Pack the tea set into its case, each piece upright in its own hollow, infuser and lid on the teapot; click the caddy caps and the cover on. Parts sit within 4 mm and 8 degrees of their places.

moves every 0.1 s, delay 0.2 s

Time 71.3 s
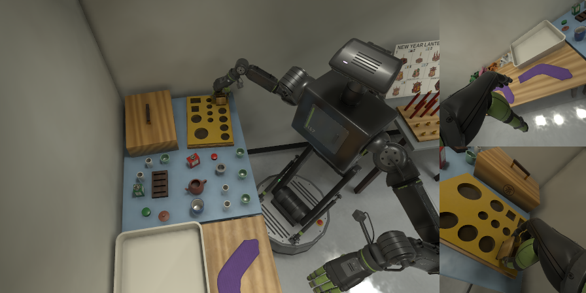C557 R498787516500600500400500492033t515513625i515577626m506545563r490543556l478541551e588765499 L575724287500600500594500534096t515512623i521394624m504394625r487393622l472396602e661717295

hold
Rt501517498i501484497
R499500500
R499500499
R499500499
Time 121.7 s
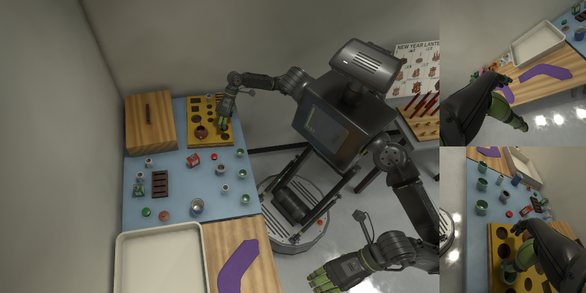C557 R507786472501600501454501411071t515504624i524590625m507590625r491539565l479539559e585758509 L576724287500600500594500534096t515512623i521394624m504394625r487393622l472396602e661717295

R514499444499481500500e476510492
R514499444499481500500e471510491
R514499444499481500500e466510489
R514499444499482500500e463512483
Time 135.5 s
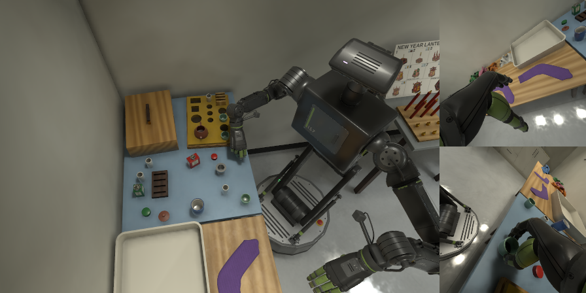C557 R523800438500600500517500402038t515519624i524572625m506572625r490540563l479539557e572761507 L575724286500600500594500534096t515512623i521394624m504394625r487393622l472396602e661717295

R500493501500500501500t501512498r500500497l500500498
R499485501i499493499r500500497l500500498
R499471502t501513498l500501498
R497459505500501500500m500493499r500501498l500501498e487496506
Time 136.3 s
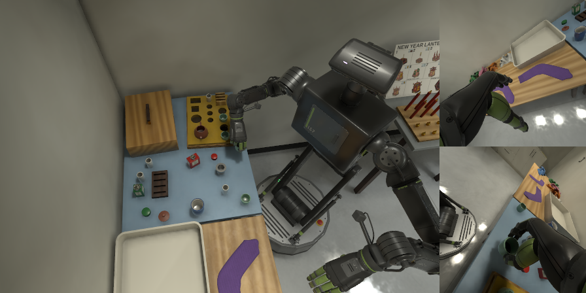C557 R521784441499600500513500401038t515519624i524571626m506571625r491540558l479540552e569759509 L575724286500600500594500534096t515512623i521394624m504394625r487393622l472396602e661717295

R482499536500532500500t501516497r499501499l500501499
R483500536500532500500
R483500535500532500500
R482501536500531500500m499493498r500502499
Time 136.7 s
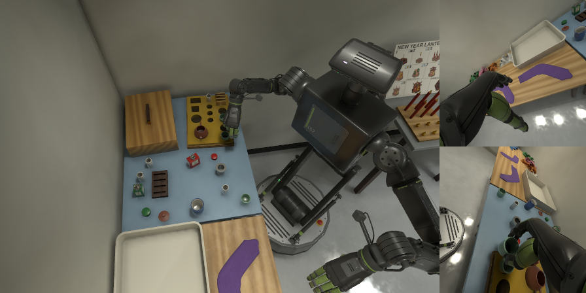C557 R514778454500600500471500404037t515519624i524571625m507571625r490541557l478542551e578759510 L575724287500600500594500534096t515512623i521394624m504394625r487393622l472396602e661717295

R482506535501528500500e513507487
R484513532501523500500e510508487
R488522523501514501500
R493527513500505500500
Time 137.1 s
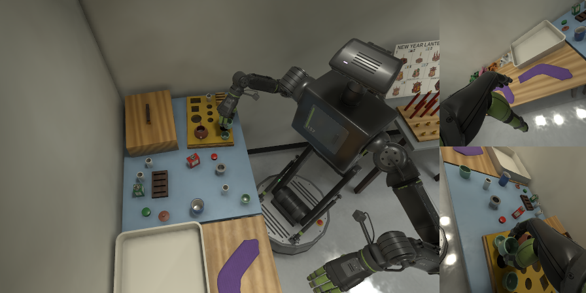C557 R507779469500600500432500426037t515519624i524571625m506571625r490543556l478542551e586761505 L576724287500600500594500534096t515512623i521394624m504394625r487393622l472396602e661717295

R497522505500501500500
R499514501
R500507500
hold
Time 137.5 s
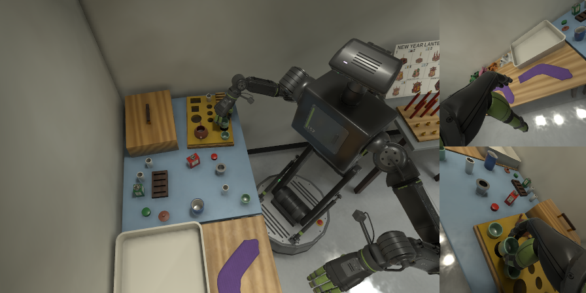C557 R503788476500600500423500436037t515519624i524571625m506571625r490543556l478542551e590763502 L575724287500600500594500534096t515512623i521394624m504394625r487393622l472396602e661717295

hold
R500499500
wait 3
R500500500499500500500
R500501500498500501500
R500502501
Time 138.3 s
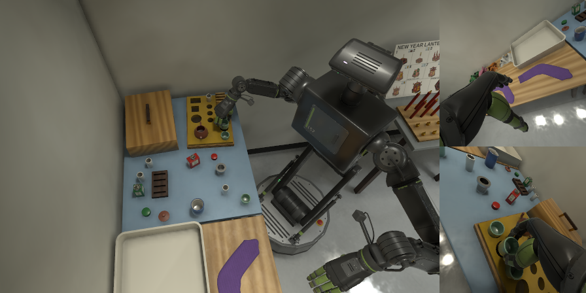C557 R503790476500600500423500436037t515519624i524571625m506571625r490543556l478542551e591763501 L575724287500600500594500534096t515512623i521394624m504394625r487393622l472396602e661717295

R500503501
R499504500
R499505500
R500505500
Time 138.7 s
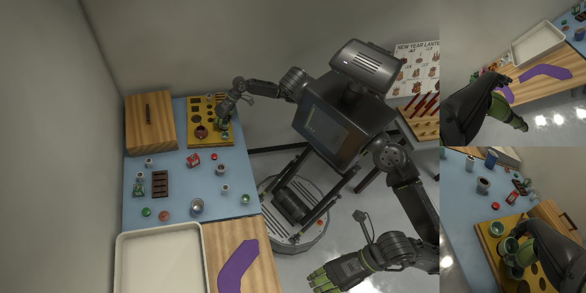C557 R503791476499600498423498436037t515519624i524571625m506571625r490543556l478542551e592763500 L576724287500600500594500534096t515512623i521394624m504394625r487393622l472396602e661717295

R500504500
R500504500
R500504500
R500505501
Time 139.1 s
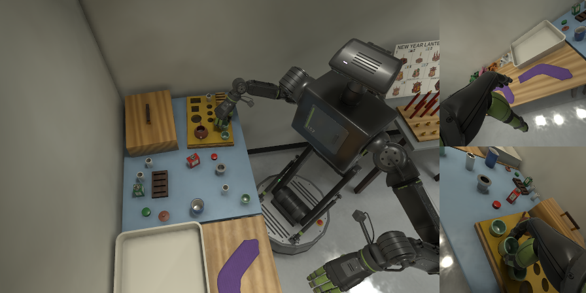C557 R503794476499600499423498436037t515519624i524571625m506571625r490543556l478542551e592763499 L575724287500600500594500534096t515512623i521394624m504394625r487393622l472396602e661717295

R500505501
R500504500
R500504500
R499504500e500498503
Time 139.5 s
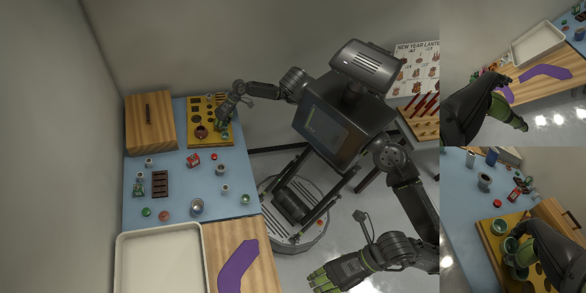C557 R503796476499600498423498436037t515519624i524571625m506571625r490543556l478542551e593764499 L575724287500600500594500534096t515512623i521394624m504394625r487393622l472396602e661717295

R499503501e500496505
hold
hold
hold
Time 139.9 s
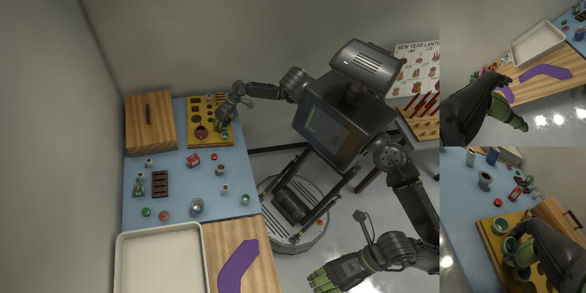C557 R503797476499600498423498436037t515519624i524571625m506571625r490543556l478542551e593763500 L576724286500600500594500534096t515512623i521394624m504394625r487393622l472396602e661717295

R500501501t501508499i499496499m500496499
R500500501t500501500i500500501m500499500
R500499500t500498500i500502500m500502500
Rt500496500i500504500m500504500
R500499501t500490500i500512500m500512500r500499502l500499501
R500497501t500484500i500517500m500517500r500496504l501497503
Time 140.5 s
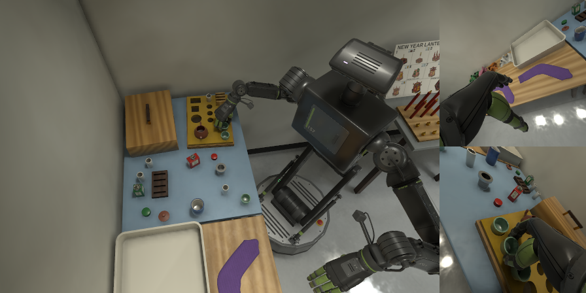C557 R503797476499600499423498436040t515517624i524572626m506572625r490543556l478542551e593763500 L576724286500600500594500534096t515512623i521394624m504394625r487393622l472396602e661717295

R500492500t500489500i500513500m500513500r500499505l500499504
R500486498t500495500r500499503l500499503
R501478492500499499500r500501505l501499506
R503472483500496500500
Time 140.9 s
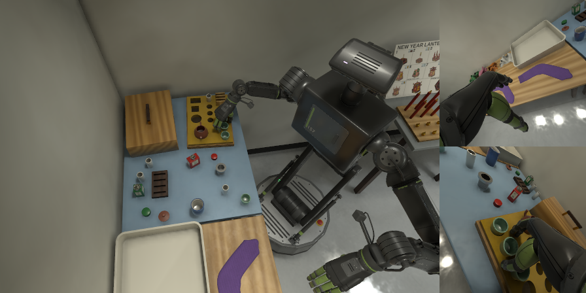C557 R503795476499600498423498436070t515504624i524588626m506588625r490540559l478540553e593762500 L576724287500600500594500534096t515512623i521394624m504394625r487393622l472396602e661717295

R507479467500490500500
R510490454500484499500r500500502l500500501
R510496449500480499500e480506499
R510498450500478500500r500499501e476507498
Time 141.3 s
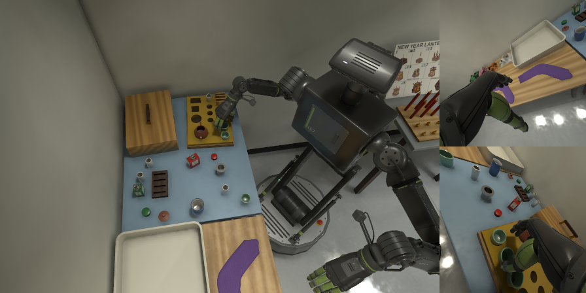C557 R505786468499600499428498430071t514503624i524590626m506590625r490541564l479539559e589762503 L576723287500600500594500534096t515512623i521394624m504394625r487393622l472396602e661717295

R510500452500477500500r500499501
R510500453500476500500
R510499454500475500500
R509499454499475500500
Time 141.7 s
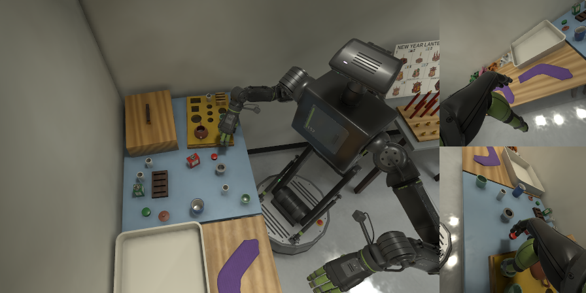C557 R510785446500600500454500411071t515503624i524590626m506590625r490540566l479539559e579764503 L575724286500600500594500534096t515512623i521394624m504394625r487393622l472396602e661717295

R509499455499475499500e458507486
R509499456500474499500e457507479
R510499455500474500500e457506474
R510499455499475500500e460506470
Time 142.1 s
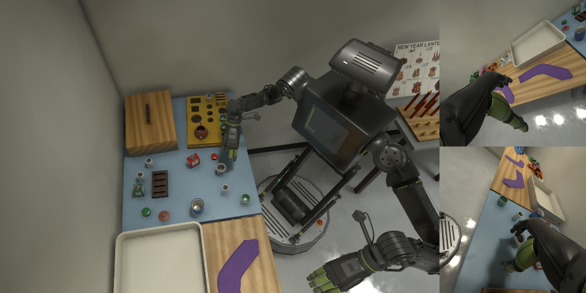C557 R515785426501600500489500401071t515503624i524590626m506590625r490540566l479539559e561766500 L575724286500600500594500534096t515512623i521394624m504394625r487393622l472396602e661717295

R510499454499475500500e463506463
R510499453499476500500e466505457
R511499451499477500500e470503452
R511499451500479500500e475502450
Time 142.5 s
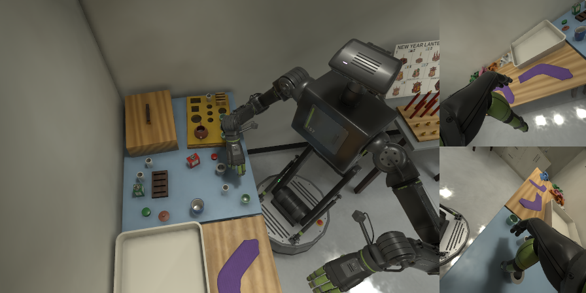C557 R519785407500600501527501404071t515503624i524590626m506590625r490540566l479539559e544769486 L575724286500600500594500534096t515512623i521394624m504394625r487393622l472396602e661717295

R511501454500482500500e482500452
R510505458499485500500e489499458
R508512469499490500500
R505517480499495500500
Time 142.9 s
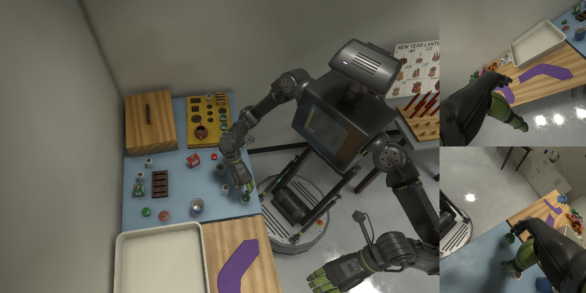C557 R524786386500600502556501417071t515503624i524590626m506590625r490540566l479539559e533769465 L575724286500600500594500534096t515512623i521394624m504394625r487393622l472396602e661717295

R503516491
R501511498
R500505501
hold
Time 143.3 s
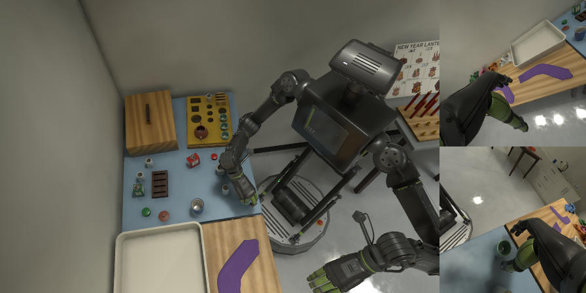C557 R526792376500600501564501423071t515503624i524590626m506590625r490540566l479539559e533770456 L575724286500600500594500534096t515512623i521394624m504394625r487393622l472396602e661717295

hold
hold
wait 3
R500499503
hold
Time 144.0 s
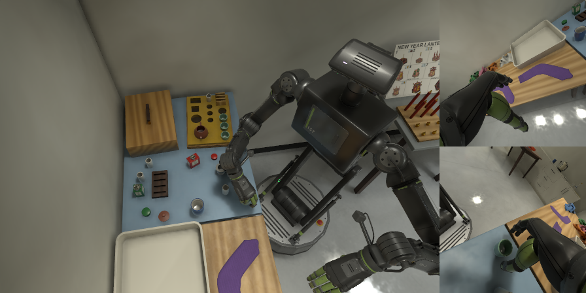C557 R526794375500600501564500423071t515503624i524590626m506590625r490540566l479539559e533770457 L575724286500600500594500534096t515512623i521394624m504394625r487393622l472396602e661717295

hold
hold
R501504501t500504500i500496500m500495500
R501508502
R502512502t500504500m500495500
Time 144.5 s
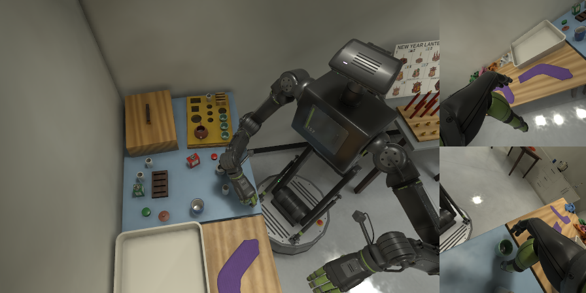C557 R526794376500600501564500423071t515503624i524590626m506590625r490540566l479539559e533770457 L575724286500600500594500534096t515512623i521394624m504394625r487393622l472396602e661717295

R501513502t500504500i500496500m500495500
R501510502t500504500i500496500m501495500
R501506502t500504500i500496500m501495500
Rt500504500i500495500m500495500
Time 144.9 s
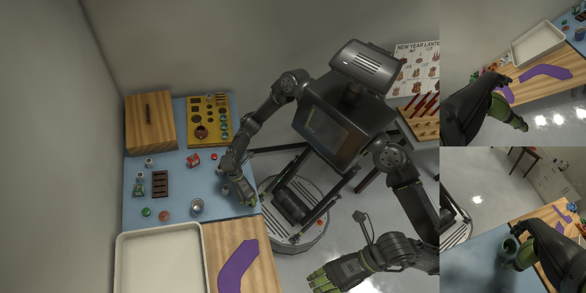C557 R527799376500600501564500423062t515508624i524585626m506584625r490540566l479539559e535771458 L575724286500600500594500534096t515512623i521394624m504394625r487393622l472396602e661717295

R500500502t500504500i500495500m500495500
Rt500504500i500495500m500495500
Rt500504500i500495500m500495500
Rt500504500i500494500m500495500
